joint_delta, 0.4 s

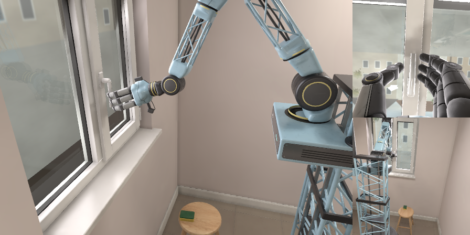R joints 0 33 7 124 9 -49 -98, 845 51 1389, 95 -1 -32, 1 100 0, 36, tips 0 -31 176, 30 28 178, 0 28 178, -30 28 178. Torso joints 845. Camera 305 1012 1773, 24 -88 -41, -96 -27 0

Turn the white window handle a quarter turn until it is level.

R489505468478499514451500t500500500i500500500m500500500r500500500
